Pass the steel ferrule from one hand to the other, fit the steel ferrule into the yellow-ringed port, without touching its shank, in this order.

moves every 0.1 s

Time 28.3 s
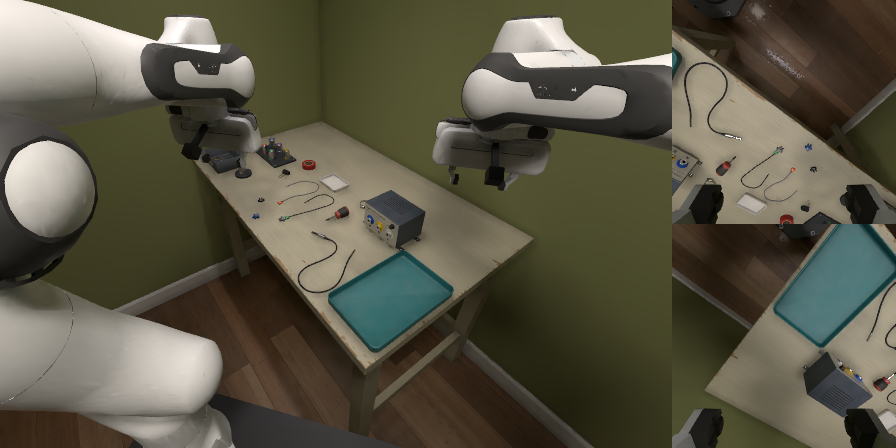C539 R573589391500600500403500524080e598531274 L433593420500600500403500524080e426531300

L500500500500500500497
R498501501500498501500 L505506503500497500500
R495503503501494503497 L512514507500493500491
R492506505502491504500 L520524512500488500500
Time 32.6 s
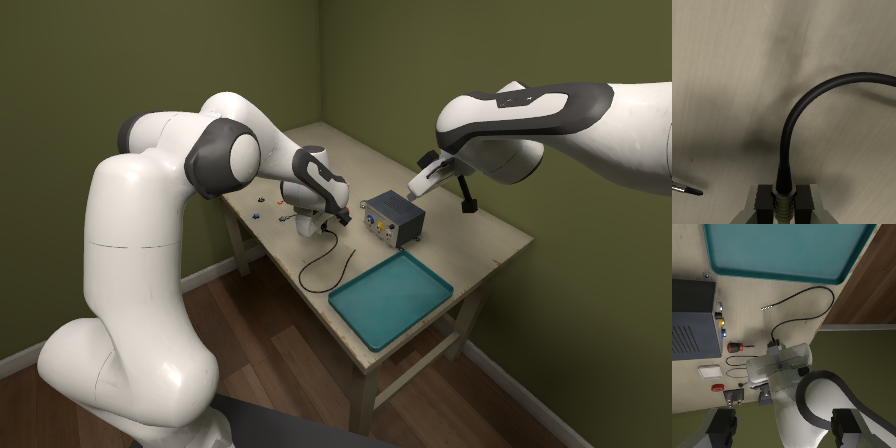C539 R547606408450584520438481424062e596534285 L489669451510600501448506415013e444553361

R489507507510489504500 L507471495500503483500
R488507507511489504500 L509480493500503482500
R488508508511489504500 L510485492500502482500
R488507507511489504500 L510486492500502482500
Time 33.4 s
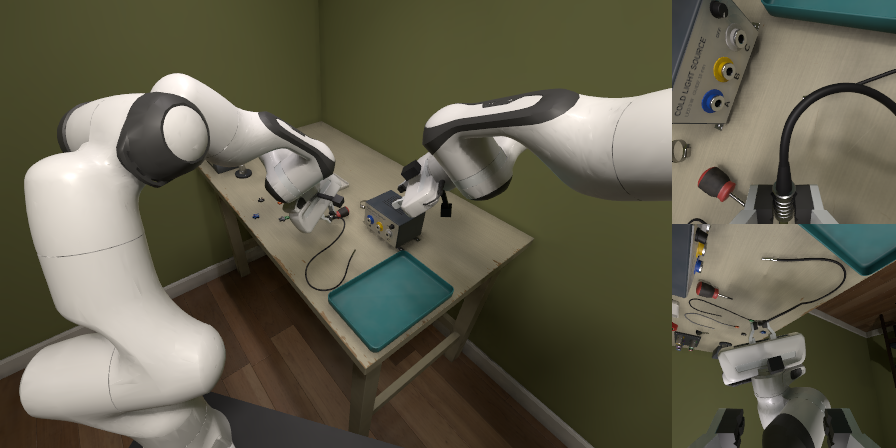C539 R536612414433569526470507405052e593537293 L497653444559580501452536420013e429546355

R488508508513491504500 L509486493501502482500e483499499
R488507507513491503496 L510485492501502482500
R488507507513491503500 L509486492501502481500
R488508507513492503500 L509486493502502481500
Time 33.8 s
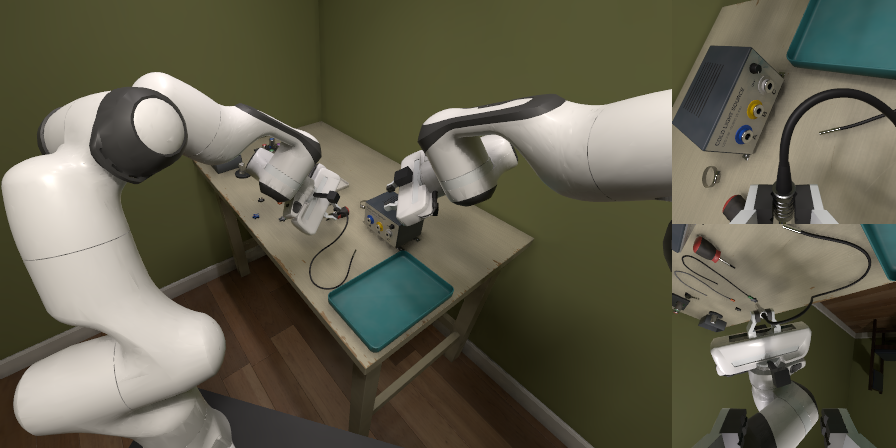C539 R531615418426560529483525405048e592539298 L502646441579561501462550422013e423546354

R489508507514492503500 L510485493502502482500
R488507507514492503496 L510485492502501482500
R489507508514493503500 L509485492502501481500
R488508507515493503500 L508485492502501481500
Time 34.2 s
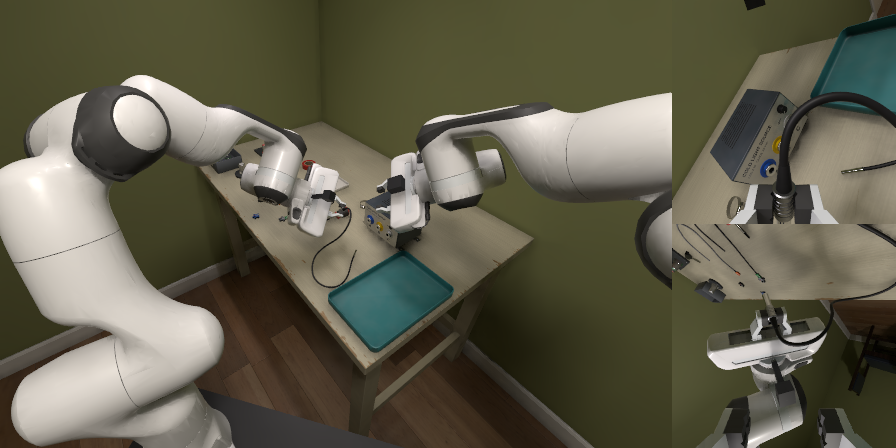C539 R526619421420550532493546411044e592542304 L506640437593537502476562425013e417547355

R488507507515493503500 L508485492502501482500
R490507507514494503497 L509485492502501482500
R491506507512495502500 L508487493502501484500
R492505505510496502500 L506489495502501486500
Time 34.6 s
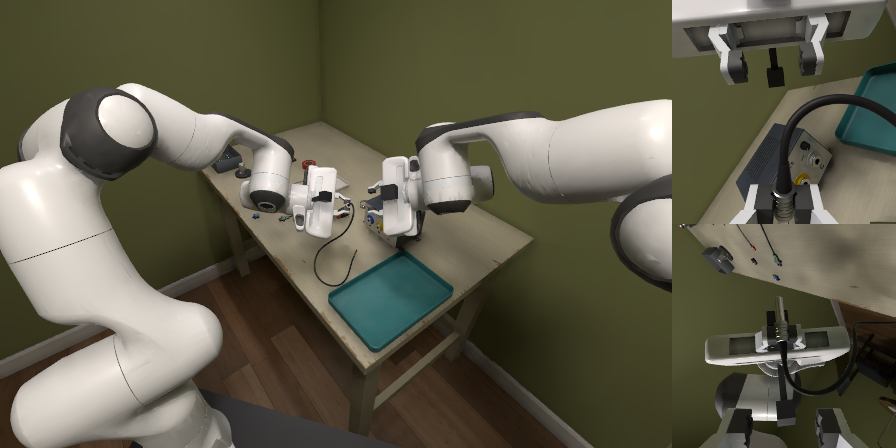C539 R521622424415541534499562422041e591546309 L509634434599515502491569428013e411550357

R494503504508497502500 L504491496501501489500
R496503503506498501500 L503494497501500492500
hold
R499500500
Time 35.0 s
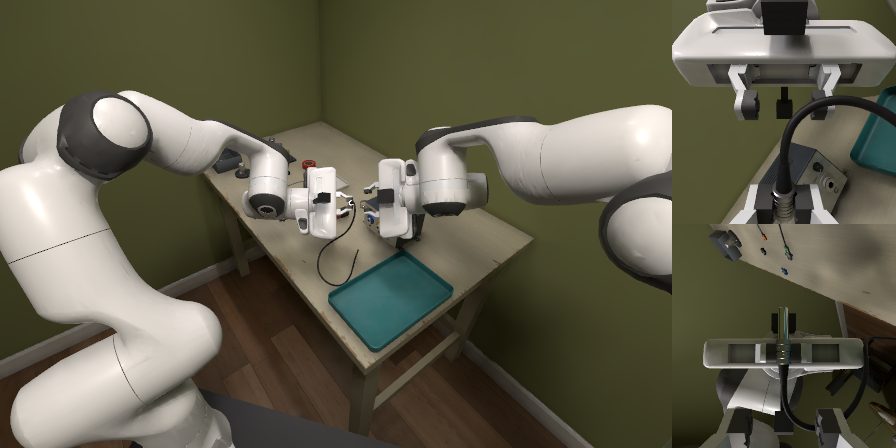C539 R519623425413535534501571430041e591548311 L511630432600500502501571430013e408552359

hold
hold
hold
hold
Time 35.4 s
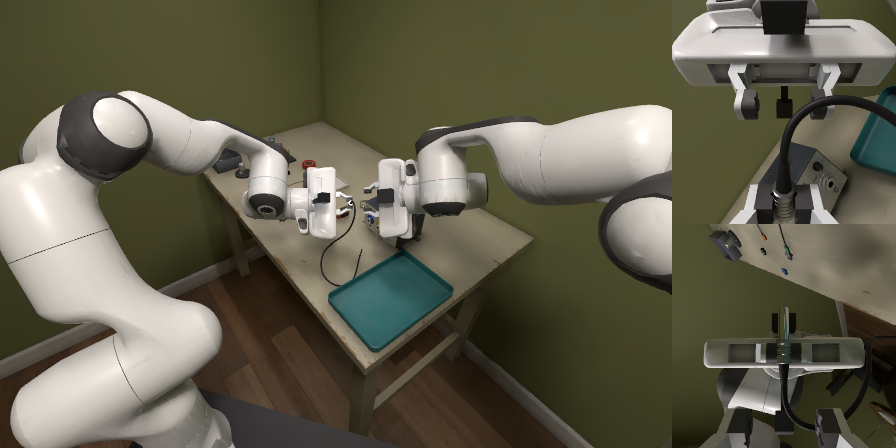C539 R519623425413535534501571429041e591548312 L511630432600500502501571430013e408552359

hold
hold
hold
hold
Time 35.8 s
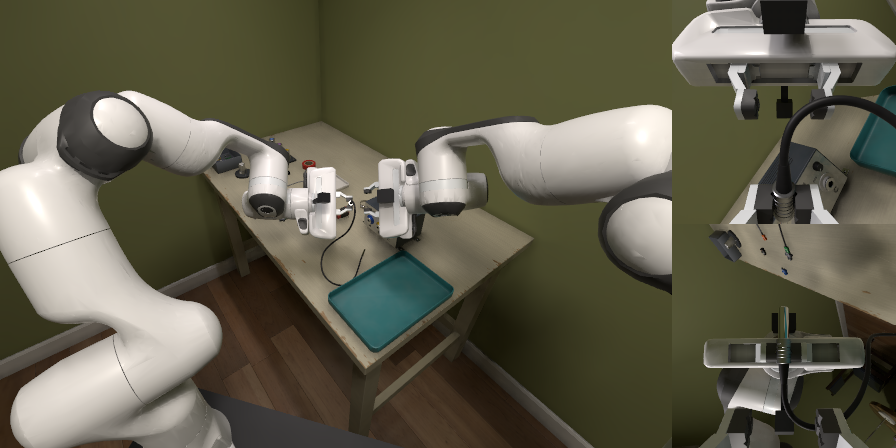C539 R519623425413535534501571429041e591548312 L511630432600500502501571430013e408552359

R490504504
R481508507500499500500
R478510508
R483507508501500500460
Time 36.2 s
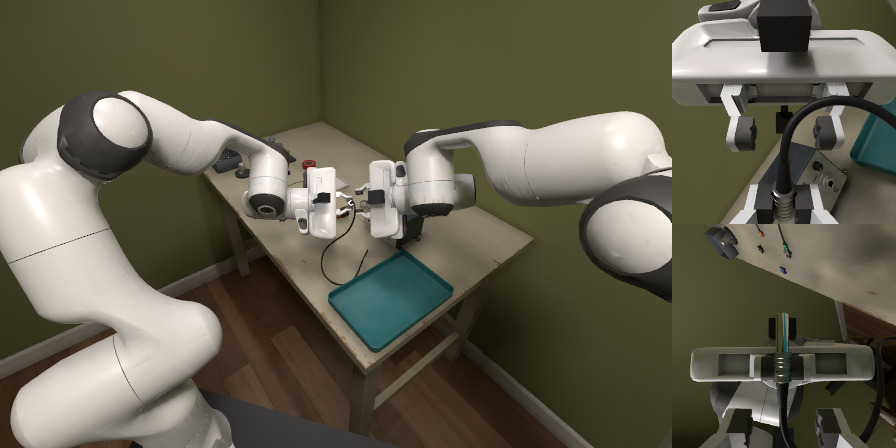C539 R512626428413535533502570429041e589551316 L511631432600500502501571430013e408552359

R488504505
R495502502
R500500501
hold
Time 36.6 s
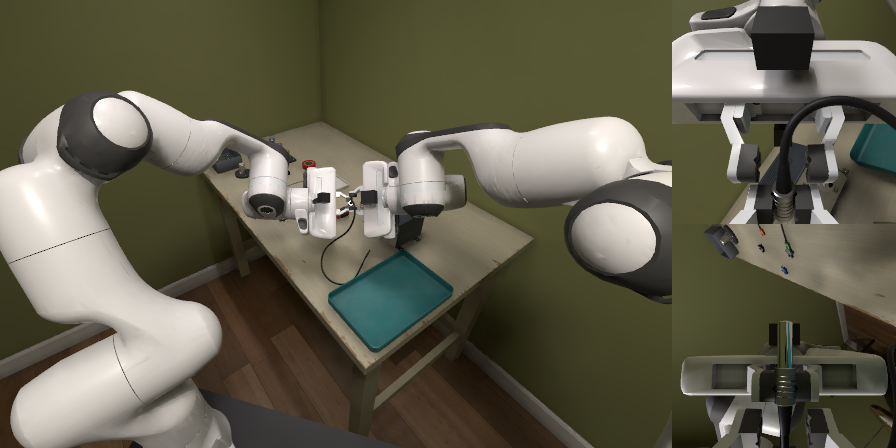C539 R509627429413535534502571430017e587553317 L511630432600500502501571430013e408552359

hold
R500500500
hold
hold
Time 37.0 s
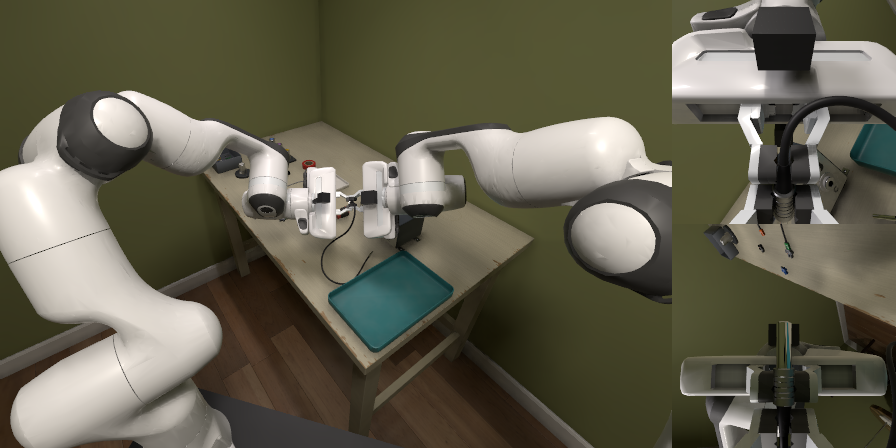C539 R509627429413535534502571430008e587553317 L511630433600500502501571430013e408552359

L500500500500500500519
hold
hold
hold
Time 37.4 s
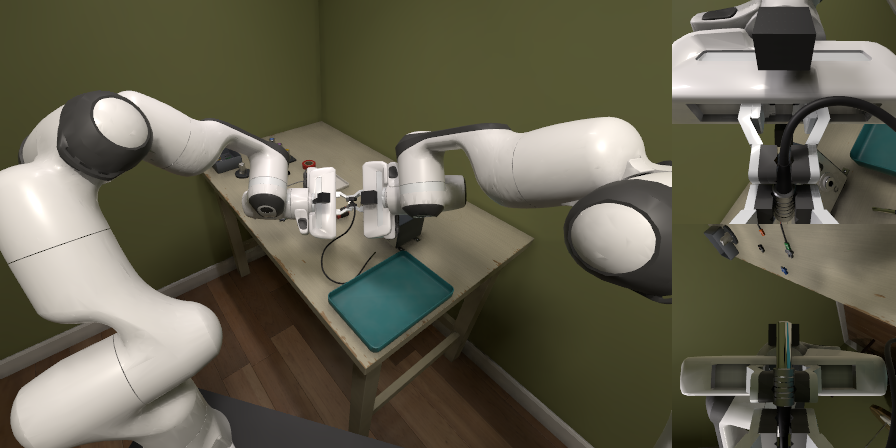C539 R509627429413535534502571430008e587553317 L511630433600500502501571430013e408552359

hold
hold
R501500499 L497500500
R506500498500500498500 L482500499
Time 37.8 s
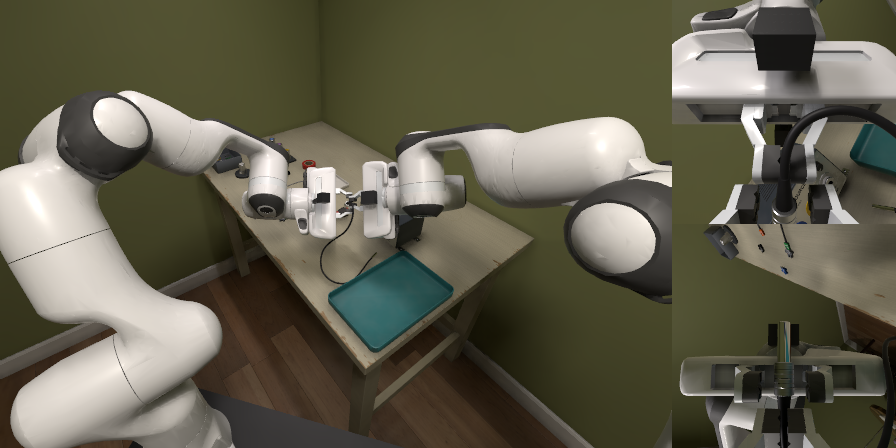C539 R509627429413535534502571430004e587553317 L511630432600500502501571430032e408552358

R511500497499501495500 L464499499
R509505499499501489500 L453497500500501504500
R503512502499501484500 L453494500499501509500e500480472
R499516503499502482500 L460491499499501514500
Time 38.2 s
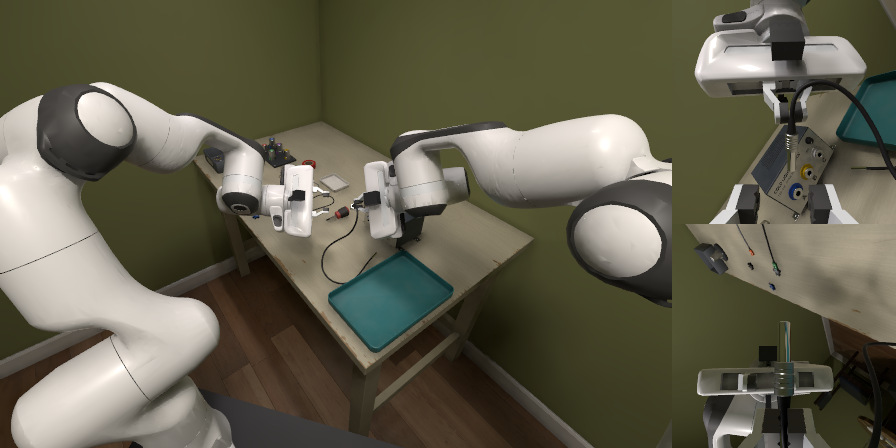C539 R513630429419549534512569428004e586552316 L492629432600507502496570429032e406546349

R500516504500503482500 L468489499500501517500
R500516504500503481500 L473488499500501519500
R500516504500502481500 L472488499500500519500
R499515503500502481500 L472487500500500519500
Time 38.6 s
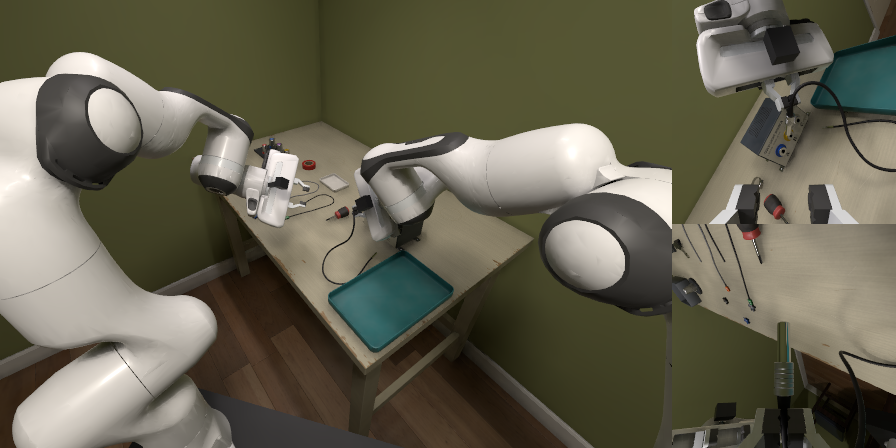C539 R513637430437570535529562427004e579554316 L478624432594534502477566429032e418536335

R500515504500503482500 L473487500500501519500
R499515504500502482500 L474488500500501518500
R500516504500502481500 L475490500500500516500
R501515504500502481500e473511495 L481492500500500513500
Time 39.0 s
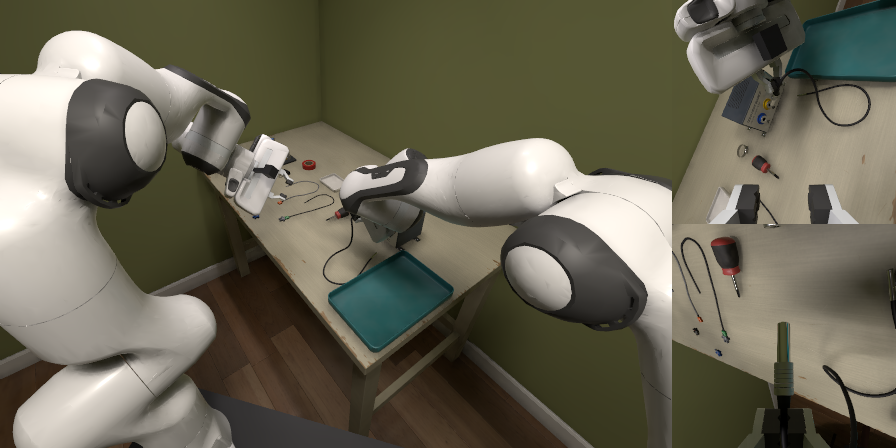C539 R513644432460585535542551425004e569558315 L467619432582558501461558428032e429533325

R500516503499502481500e472514495 L486494500500500510500
R500515503499502481500e474515496 L493497500
R501515503500501481500e476517497
R500515504500501482500 L500500500
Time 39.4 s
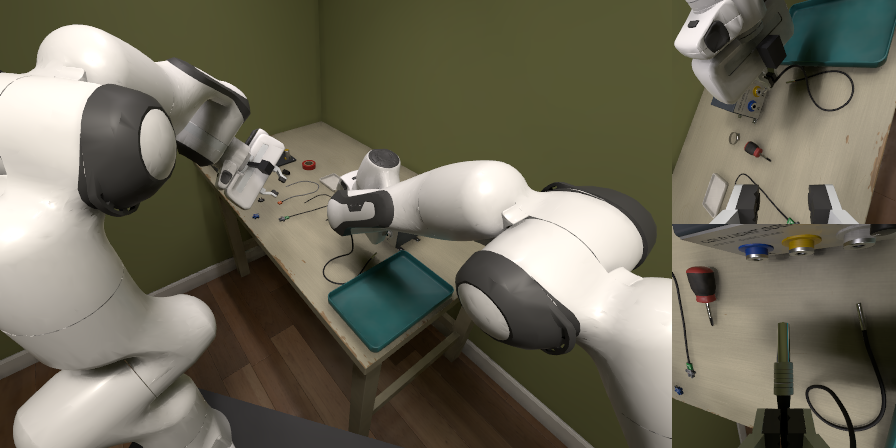C539 R514650434487593535553536423004e558565313 L463617432576565501456554428032e432532323

R500515503499501482500
R501514503499501481500
R501514503499502481500
R500515503499502481500
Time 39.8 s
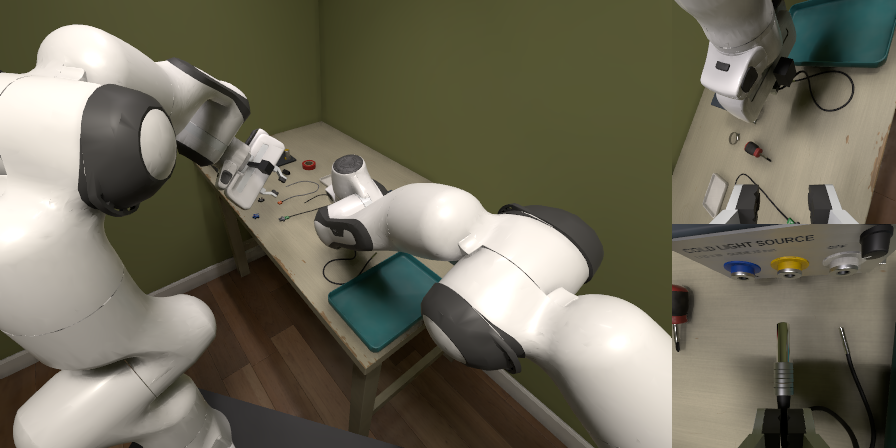C539 R514657435514594532559518421004e550575314 L463617432576565501456554428032e432532323

R501515504499501482500
R504518505499501483500
R507521507499501486500
R509521508500500492500
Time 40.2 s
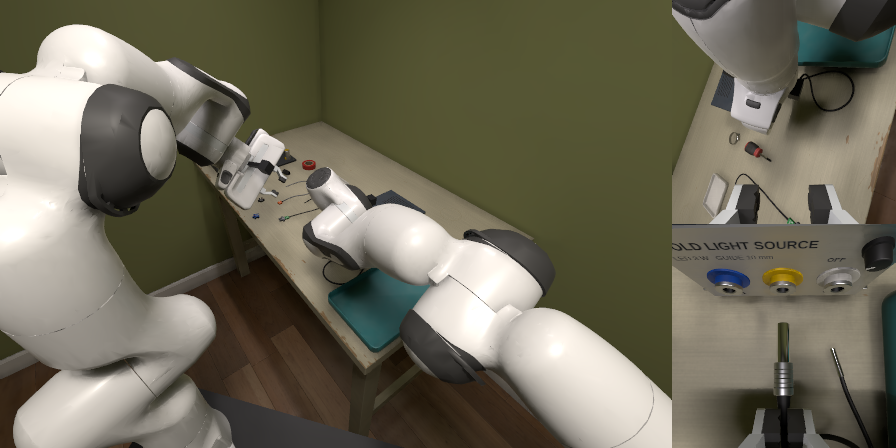C539 R516665437538587530560501420004e546589317 L463617432576565501456554428032e432532323

R510517508
R507509505500500500500
hold
hold
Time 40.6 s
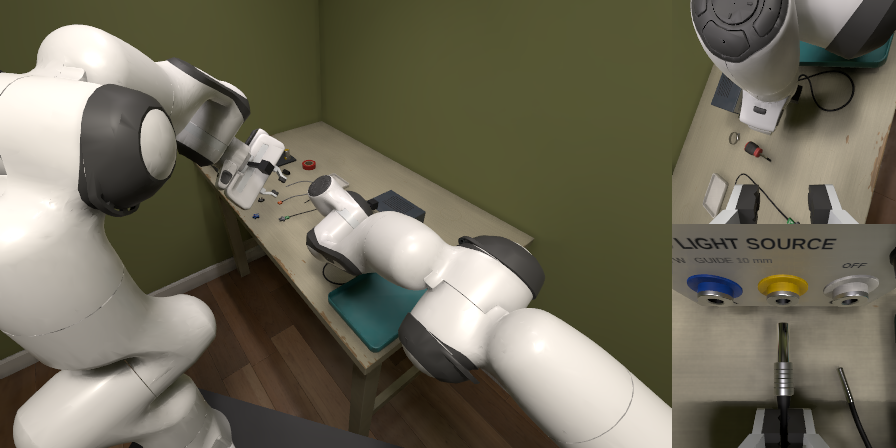C539 R519669440540587530560500420004e546593319 L463617432576565501456554428032e432532323

hold
R501499501502500498500
R501497501503500496500
R500497501504501494500
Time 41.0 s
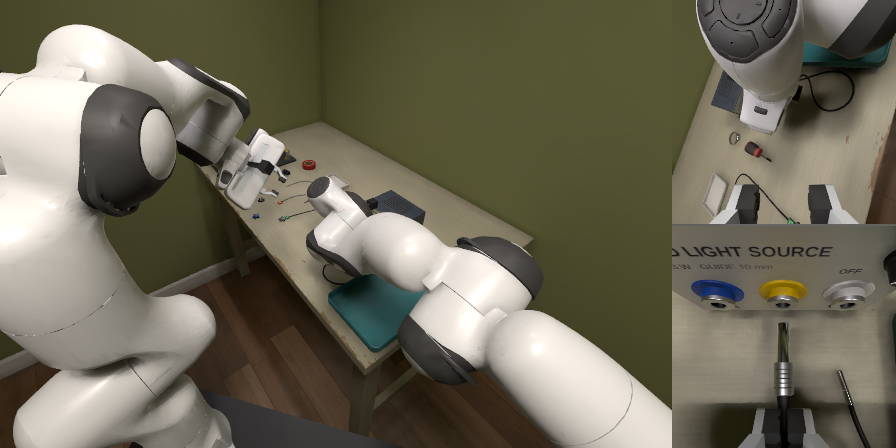C539 R519669440543585532560500420004e546593319 L463617432576565501456554428032e432532323

R501497501505501494500
R501497501504500494500
R501497501503500495500
hold
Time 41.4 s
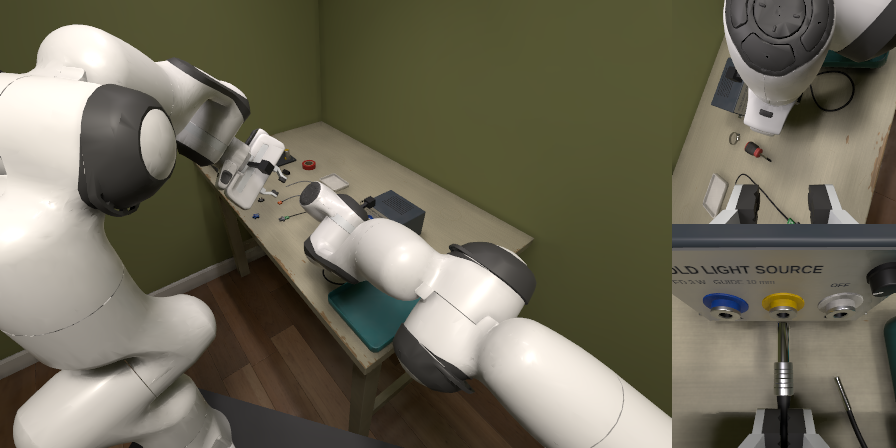C539 R519667440550579536559500420004e544595317 L463617432576565501456554428032e432532323

hold
hold
R501500500
hold
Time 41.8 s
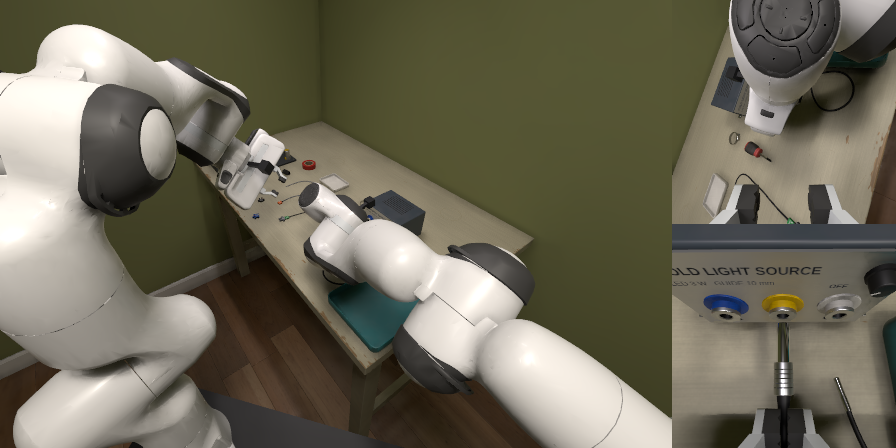C539 R520667440550578537559500419004e544595317 L463617432576565501456554428032e432532323

R502500501e498502498
R503500503
R504500503
R504500503
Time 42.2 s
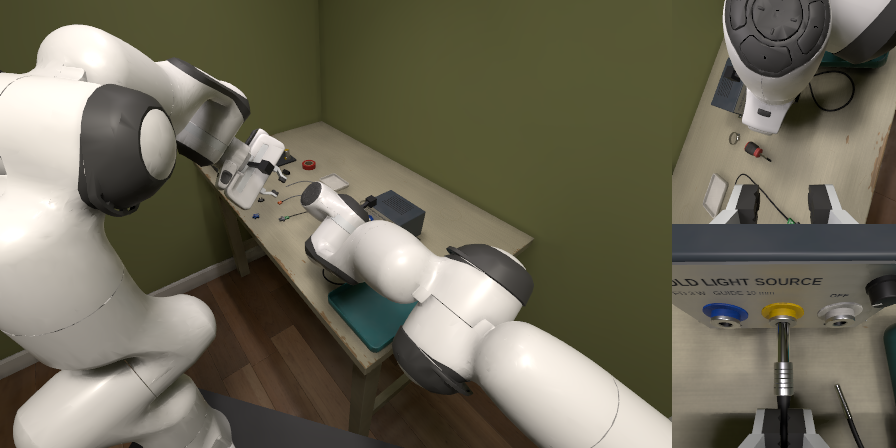C539 R521667442550578537559500419004e543596317 L463617432576565501456554428032e432532323

R504500503
R505500504
R507501505
R507501505
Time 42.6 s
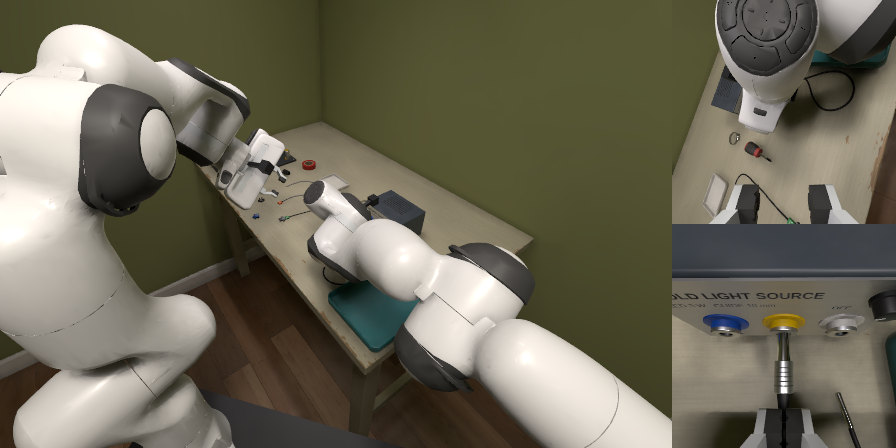C539 R522667443550578537560500420002e544596318 L463617432576565501456554428032e432532323

R509501506500500500500
R512501508
R513502508
R511502507
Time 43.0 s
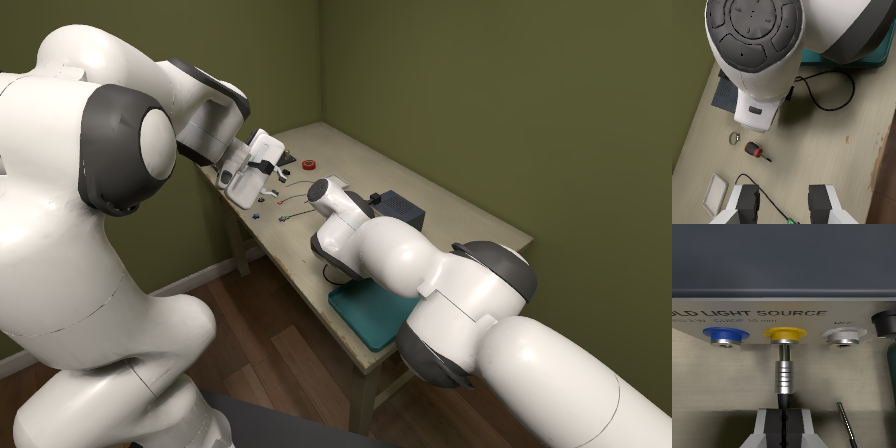C539 R524667444549579537560500420003e545596319 L463617432576565501456554428032e432532323

R512502508
R514502509
hold
hold
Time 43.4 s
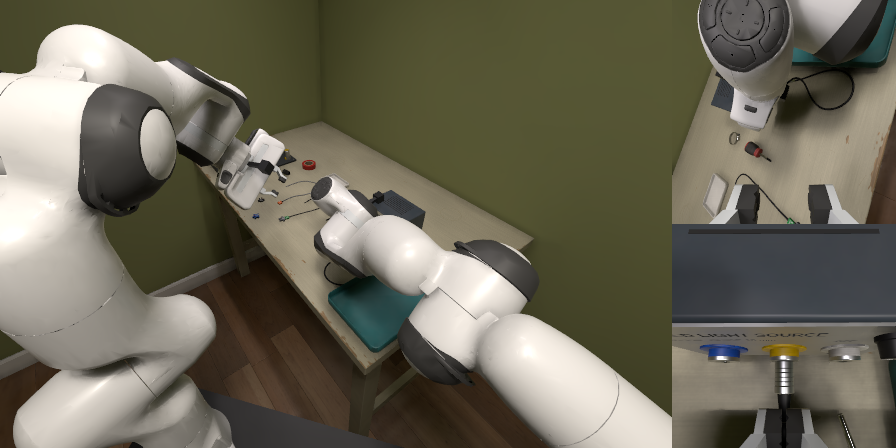C539 R526667446549579537560500420003e546596320 L463617432576565501456554428032e432532323

R502502501
R500502500
R500502499
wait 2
R500502500500500500524
hold
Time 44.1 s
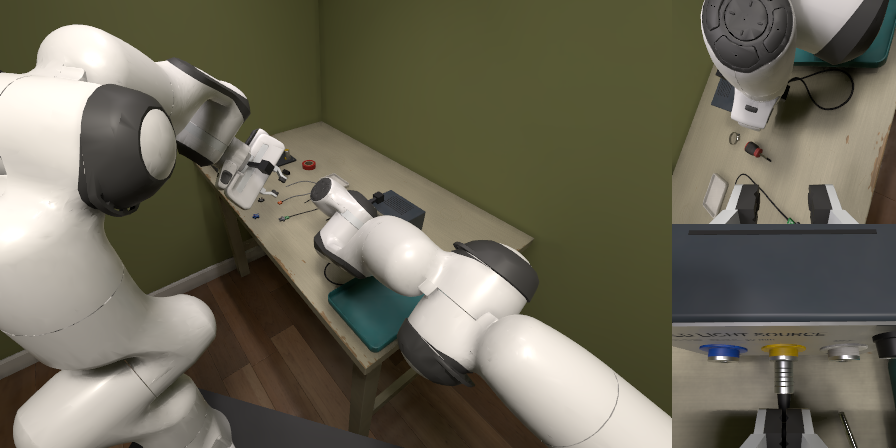C539 R526667446550578537559500420003e546596320 L463617432576565501456554428032e432532323

hold
hold
hold
hold
